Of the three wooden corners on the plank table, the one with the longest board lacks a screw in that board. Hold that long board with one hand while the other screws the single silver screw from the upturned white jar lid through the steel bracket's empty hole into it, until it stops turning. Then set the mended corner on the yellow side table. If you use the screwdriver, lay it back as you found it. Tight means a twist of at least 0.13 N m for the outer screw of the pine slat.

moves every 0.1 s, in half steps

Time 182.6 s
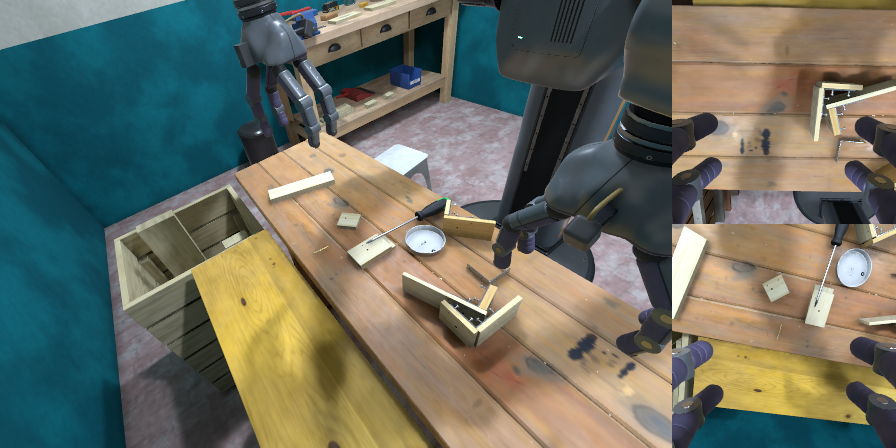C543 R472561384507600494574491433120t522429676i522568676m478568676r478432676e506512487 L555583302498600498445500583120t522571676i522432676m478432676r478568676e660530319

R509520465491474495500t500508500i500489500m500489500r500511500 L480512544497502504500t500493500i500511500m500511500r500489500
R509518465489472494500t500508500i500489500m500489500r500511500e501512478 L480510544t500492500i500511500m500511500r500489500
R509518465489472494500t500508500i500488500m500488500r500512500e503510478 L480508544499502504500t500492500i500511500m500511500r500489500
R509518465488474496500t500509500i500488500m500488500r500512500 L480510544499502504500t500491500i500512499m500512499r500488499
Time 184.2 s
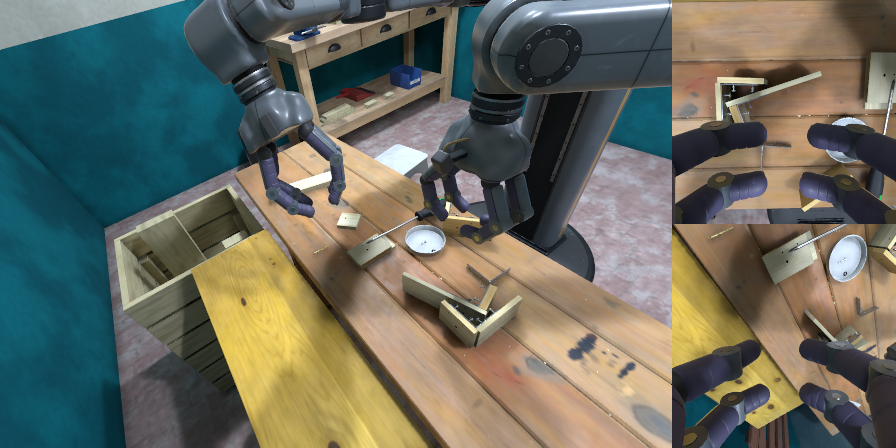C543 R481578351533591473594472519032t522472675i522523675m478523675r478477675e511528464 L537593342488599493448500586029t522526656i522478656m478478656r478522656e647531319

R511520467484476500500t500501501i500504501m500504501r500496501 L480510542t500496499i500504498m500504498r500496498
R510524471482476499500 L480510542499502504500t500498500i500501500m500501500r500499500
R512530473482476499500 L480510542t500498499i500504499m500504499r500496499
R513530478482476501500 L482510544497502504500t500500501i500498501m500498501r500502501
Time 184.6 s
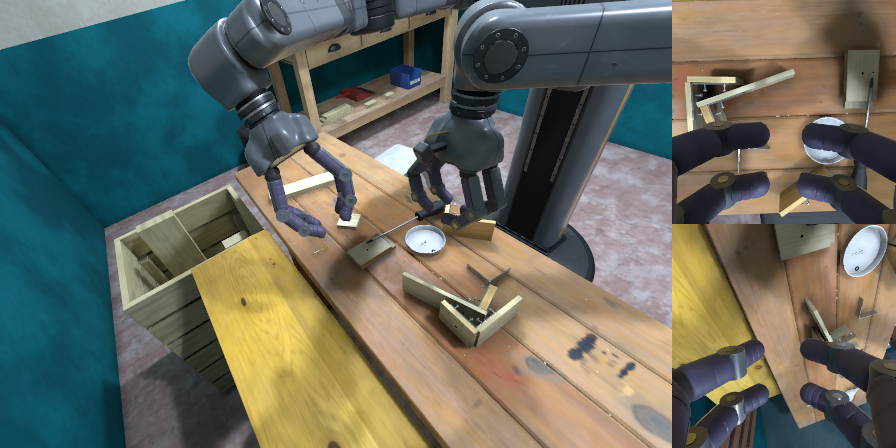C543 R484584344539587469588475540032t522474676i522525676m478525676r478475676e514532457 L532595351486599492449500586023t522522656i522480655m478480655r478520655e641532320

R515530478482476501500t500499500 L482510544
R515532482482478501500 L482516542497500504500
R516536486482478501500 L482522538
R515536492482478501500e495522507 L483524536499502504500e475500504
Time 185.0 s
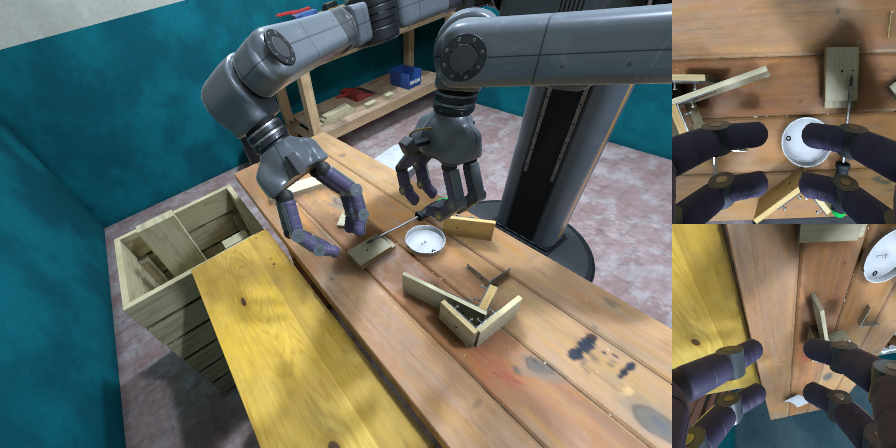C543 R487591340544582464579483559035t522473676i522527676m478527676r478473676e515538456 L528599360484598490449500586025t522522656i522478656m478478656r478522656e634533321

R517538496479478503500 L483526536
R516538500479478503500 L490532527497502504500
R516538500480478501500 L493542517
R514534500484482502500 L495546509
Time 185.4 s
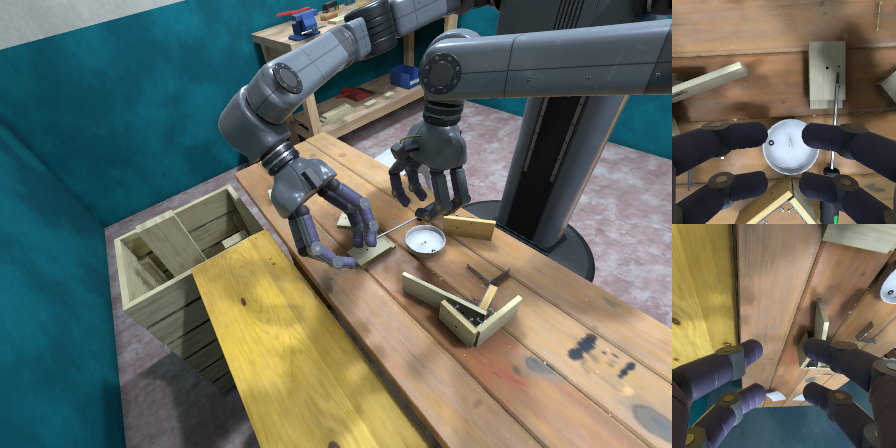C543 R491599339549577460568495573035t522473676i522527676m478527676r478473676e514545459 L525606366481598489450500587025t522522656i522478656m478478656r478522656e630534322

R512532502488488502500 L497546508500500502500
R514530504 L499540506
R514526504 L501534504
R512524504500500500500 L500532500
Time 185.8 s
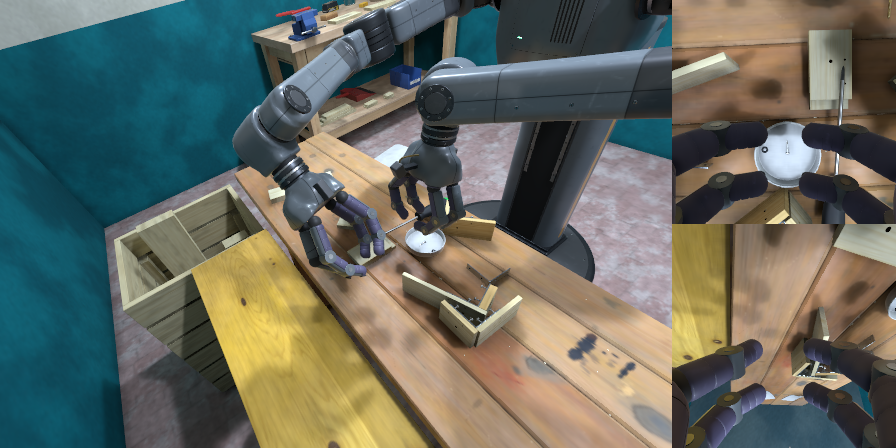C543 R494605339551576458564500577035t522473676i522527676m478527676r478473676e513550462 L525615368481598489450500587025t522522656i522478656m478478656r478522656e629538323

R510522503e497506510 L500532498
R508520501e497500504 L500528500
R508516501e499506504 L500522500
R508514503e499512506 L500518500
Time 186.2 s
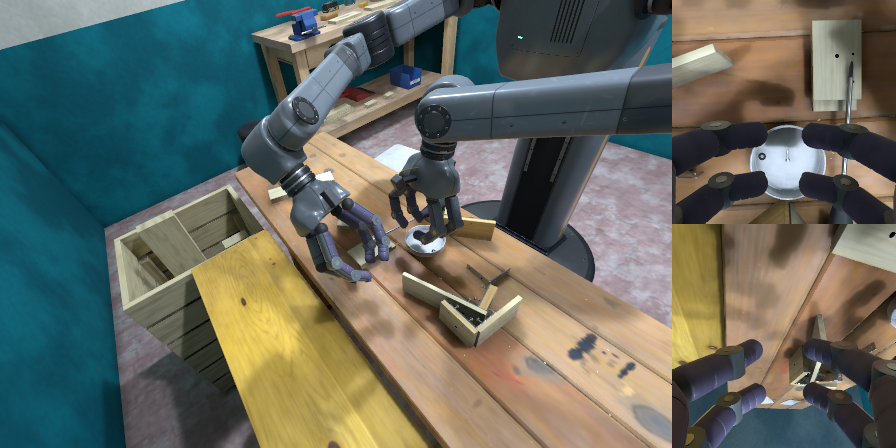C543 R496611340551576458564500577035t522473676i522527676m478527676r478473676e512551463 L524622367481598489451500587025t522522656i522478656m478478656r478522656e628540323

R508514503e497506504 L502516500
Re499504504 L500510500
hold
R500500500
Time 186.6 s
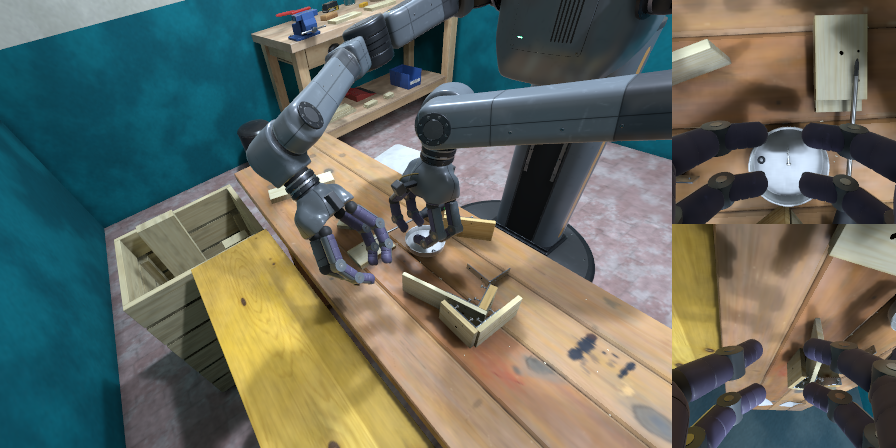C543 R497612340551576458564500577035t522473676i522527676m478527676r478473676e512552464 L524624367481598489450500587025t522522656i522478656m478478656r478522656e628541323

hold
L502502502
L503514507500494500500
L506526511500490502500
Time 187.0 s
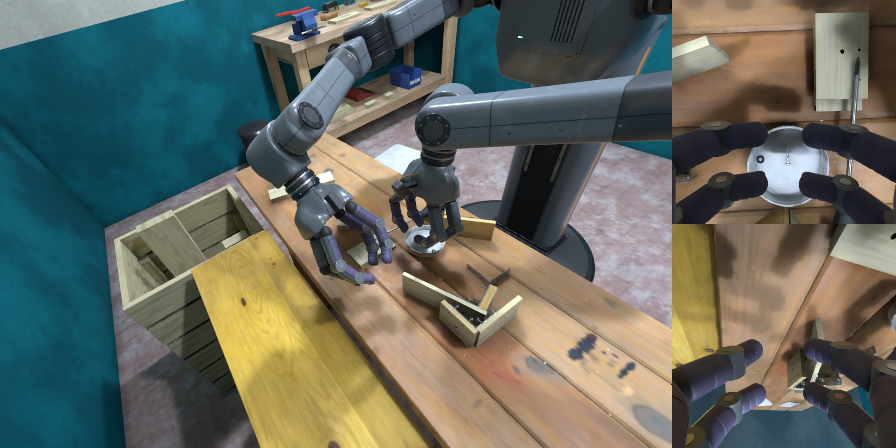C543 R497612340551576458564500577035t522473676i522527676m478527676r478473676e512552464 L525625368481598489449500586025t522522656i522478656m478478656r478522656e628541323

L505528511500492502500
L503524508500494500500
L501520504
L502516502
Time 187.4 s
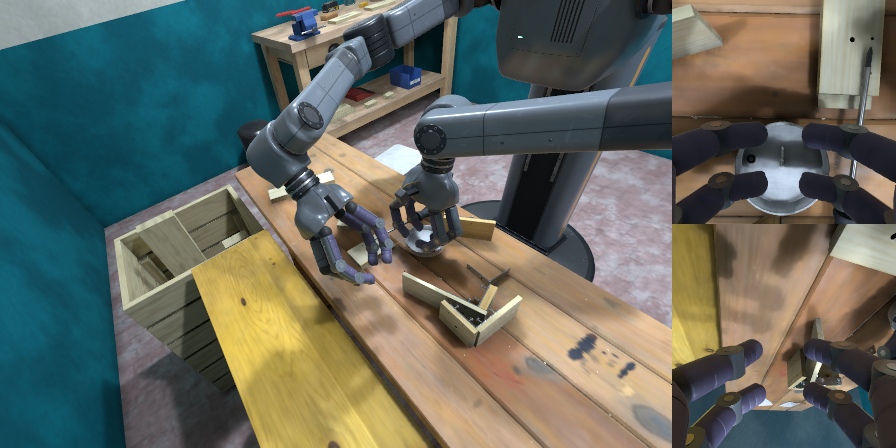C543 R497612340551576458564500577035t522473676i522527676m478527676r478473676e512552464 L525631370481597488445500583025t522522656i522478656m478478656r478522656e626544324

L500510500
L500508500
hold
hold
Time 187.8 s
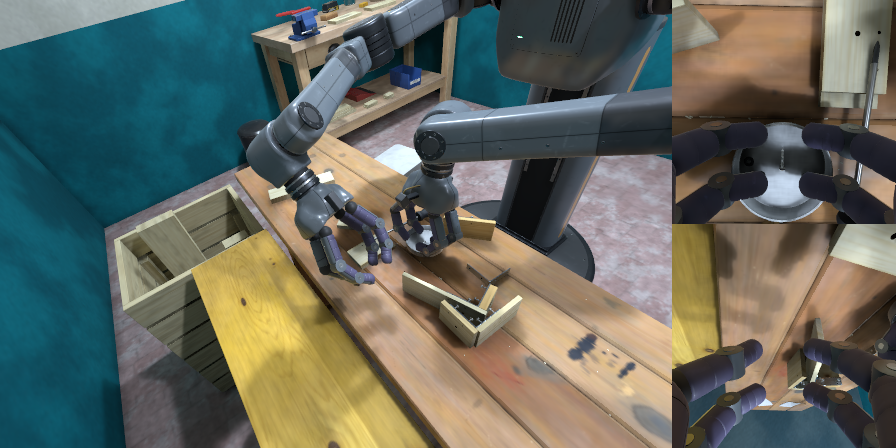C543 R497612340551576458564500577035t522473676i522527676m478527676r478473676e512552464 L526633370481597488445500583025t522522656i522478656m478478656r478522656e626544324

hold
hold
Lm500506502r500494502
hold
Lt500500499m500506502r500494502
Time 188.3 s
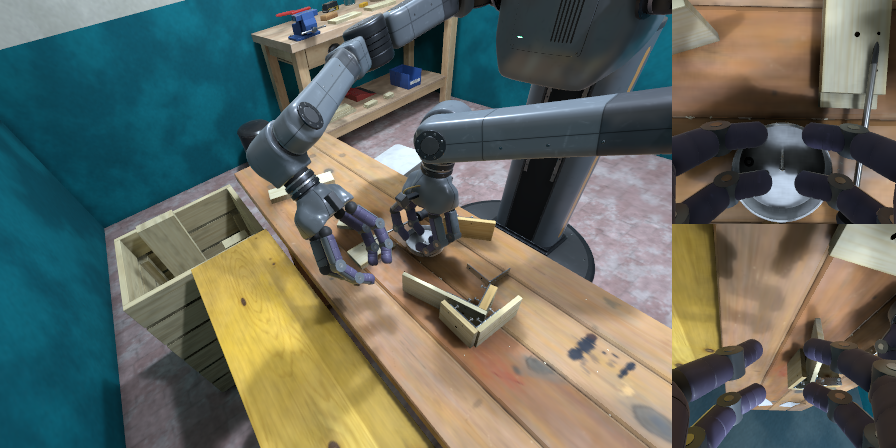C543 R497612340551576458564500577035t522473676i522527676m478527676r478473676e512552464 L526633370481597488445500583025t522522657i522478656m478482658r478518658e626544324

Lm500506502r500494502
Lm500506502r500494502
Lm500506502r500494502
Lm500506501r500494501
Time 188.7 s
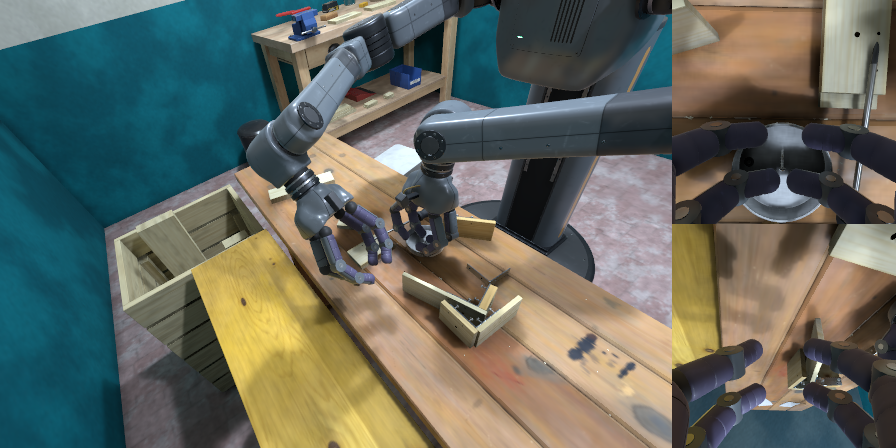C543 R497612340551576458564500577035t522473676i522527676m478527676r478473676e512552464 L526633370481597488445500583025t522522656i522478656m478488660r478512660e626544324

Lm500506501r500494501
Lm500506501r500494501
Lm500506501r500494501
Lm500506501r500494501
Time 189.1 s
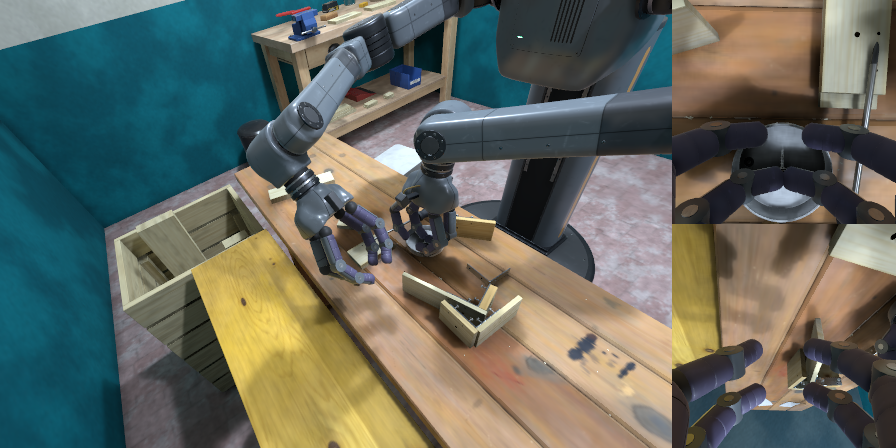C543 R497612340551576458564500577035t522473676i522527676m478527676r478473676e512552464 L526633370481597488445500583025t522522656i522478656m478492663r478508663e626544324

Lm500507501r500493501
Lm500507501r500493501
Lm500511495r500489495
Lm500512493r500488493
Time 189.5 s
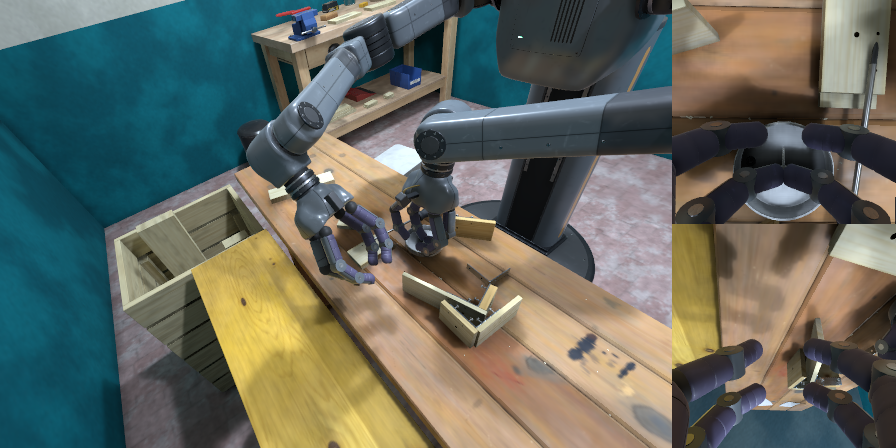C543 R497612340551576458564500577035t522473676i522527676m478527676r478473676e512552464 L526633370481597488445500583025t522522656i522478656m478493667r478508667e626544324

Lm500513493r500487493
Lm500512493r500488493
hold
hold
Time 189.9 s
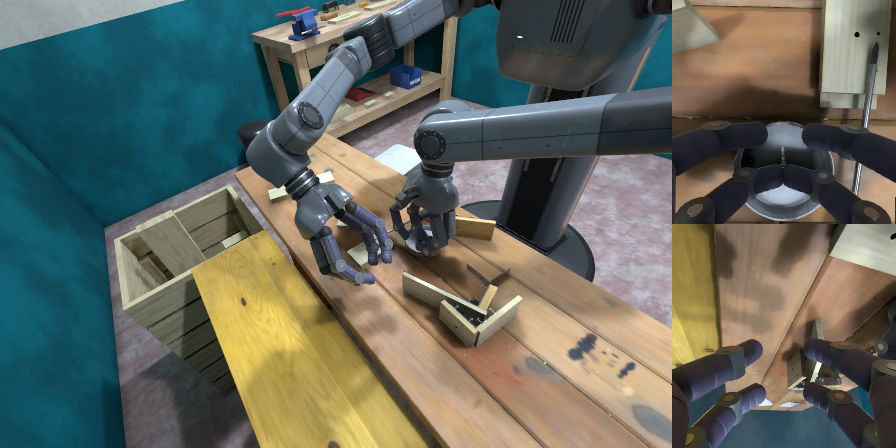C543 R497612340551576458564500577035t522473676i522527676m478527676r478473676e512552464 L526633370481597488445500583025t522522655i522478656m478493666r478507666e626544324

hold
hold
hold
L500494500
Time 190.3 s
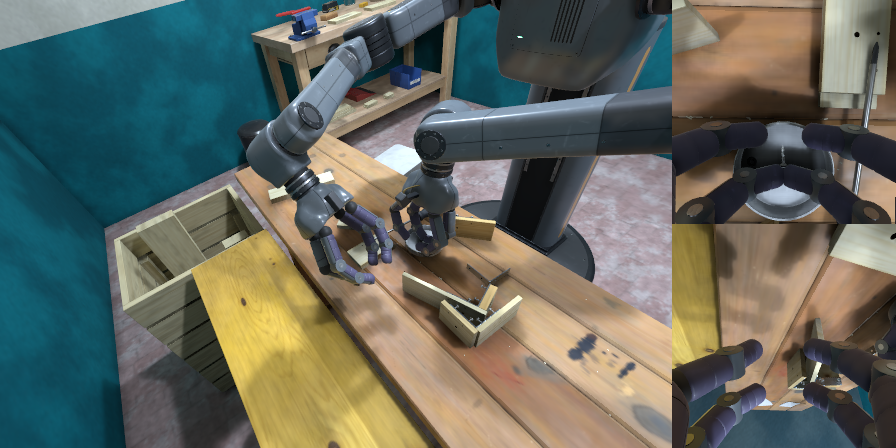C543 R497612340551576458564500577035t522473676i522527676m478527676r478473676e512552464 L526633370481597488445500583025t522522655i522478656m478493666r478507666e626544324

L500486500
L500478500
L500474500
L502474500
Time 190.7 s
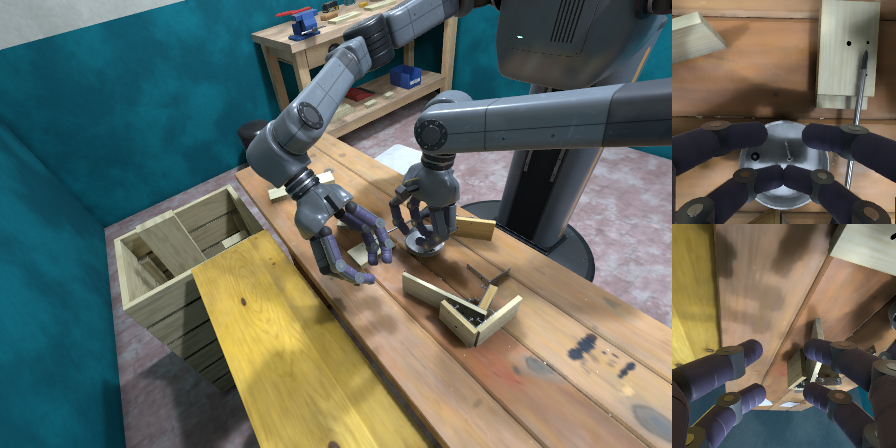C543 R497612340551576458564500577035t522473676i522527676m478527676r478473676e512552464 L525628370481597488445500583025t522522655i522478656m478493666r478507666e627543324

L502478500
L500486500
hold
hold
hold
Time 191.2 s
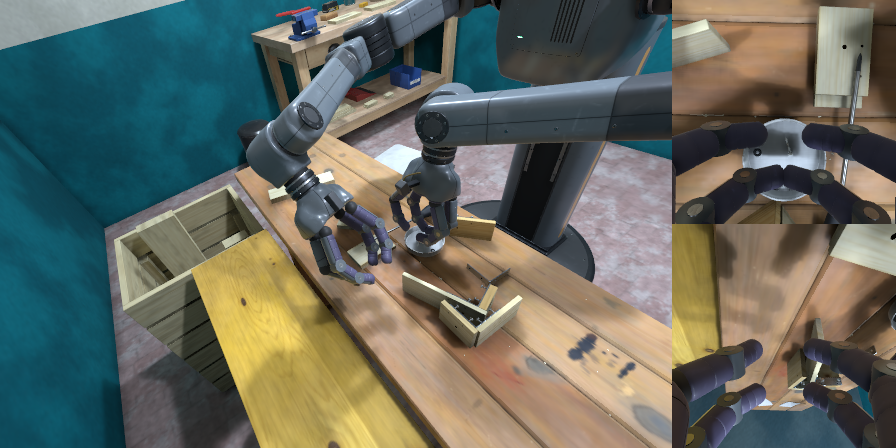C543 R497612340551576458564500577035t522473676i522527676m478527676r478473676e512552464 L526625370481597488445500583025t522522655i522478656m478493666r478507666e627542323

Lm500507501r500493501
hold
Lm500507501r500493501
Lm500509498r500491498
Lm500510497r500490497
hold
Lm500510496r500490496
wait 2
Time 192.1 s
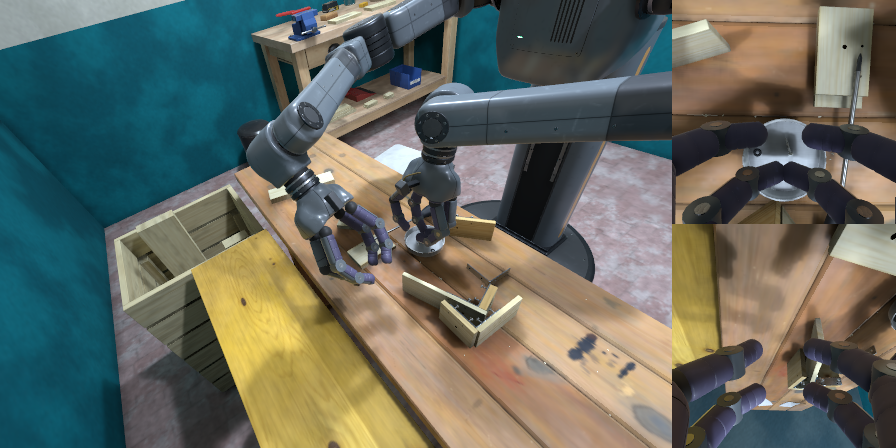C543 R497612340551576458564500577035t522473676i522527676m478527676r478473676e512552464 L526625370481597488445500583025t522522655i522478656m478493671r478507671e627542323

L498504500502486502500
L496510499503472505500
L496512499505466505500e496502501
L496512499505468505500
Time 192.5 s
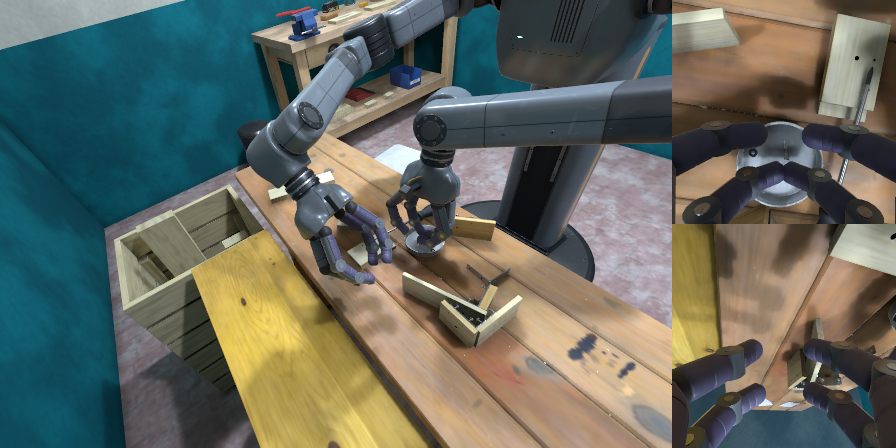C543 R497612340551576458564500577035t522473676i522527676m478527676r478473676e512552464 L525627369481597487431496572025t522522655i522478656m478493671r478507671e627543324

L496510499504476503500
L498512500502484502500
L500510500
L500508500
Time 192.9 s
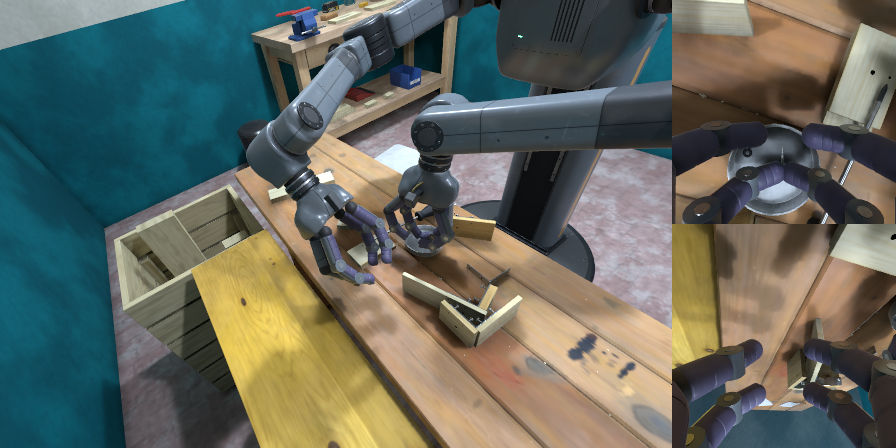C543 R497613340551576458564500577035t522473676i522527676m478527676r478473676e512552464 L524629369481597486422494563025t522522655i522478656m478493671r478507671e626544324

L500504500
hold
hold
L500502500
L500504500
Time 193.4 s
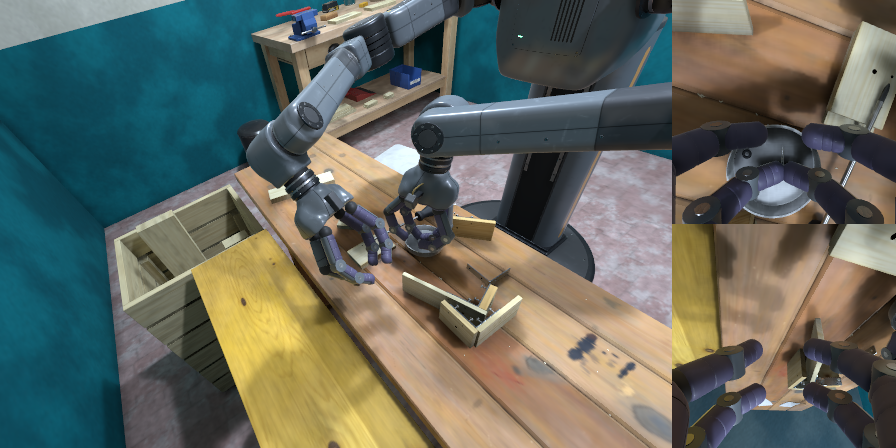C543 R497612340551576458564500577035t522473676i522527676m478527676r478473676e512552464 L524630369481597486422494563025t522522655i522478656m478493671r478507671e626544324

L502506500
L502506500
hold
hold
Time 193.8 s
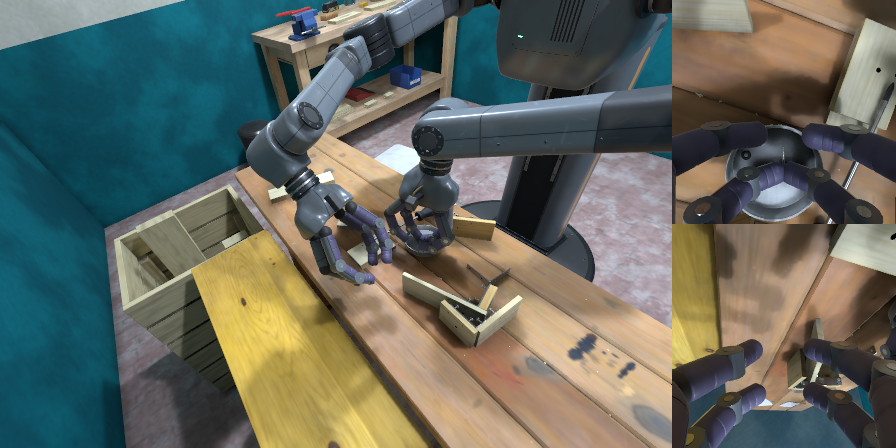C543 R497612340551576458564500577035t522473676i522527676m478527676r478473676e512552464 L525631369481597486423493563025t522522655i522478656m478494671r478506671e626544324

Lm500513493r500487493
hold
hold
L500502500
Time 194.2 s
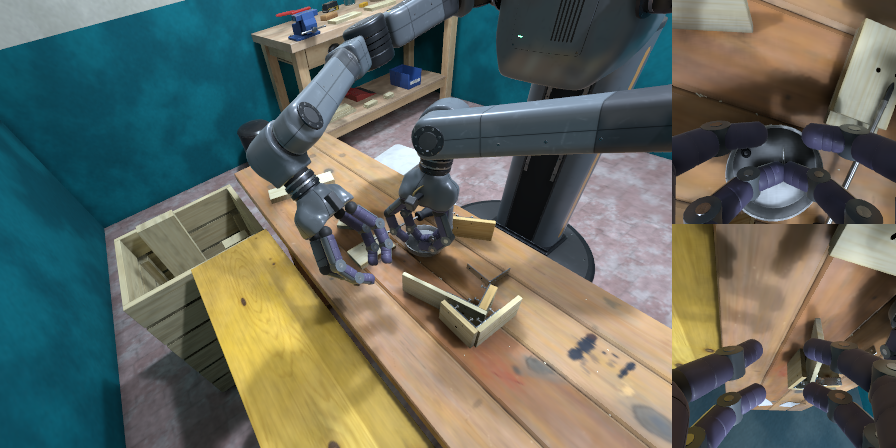C543 R497612340551576458564500577035t522473676i522527676m478527676r478473676e512552464 L525631369481597486423494563025t522522656i522478656m478494671r478506671e626544324

L500504500
hold
L500506500
hold
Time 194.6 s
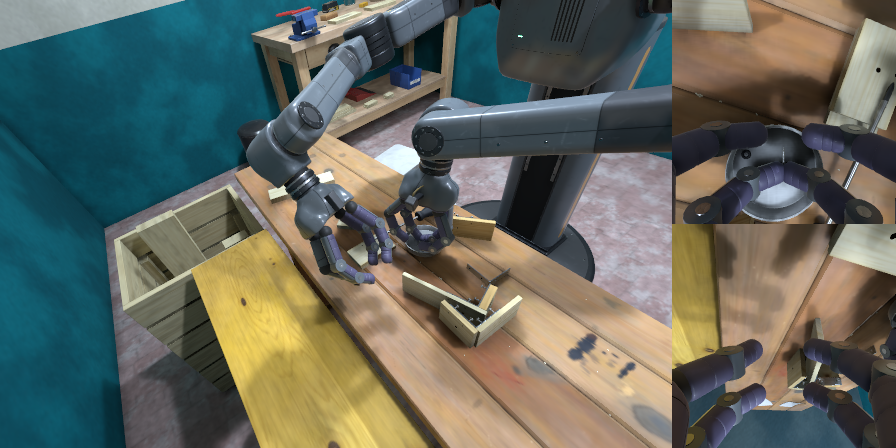C543 R497612340551576458564500577035t522473676i522527676m478527676r478473676e512552464 L525632369481597486423493563025t522522656i522478656m478494671r478506671e626545324

hold
hold
hold
hold
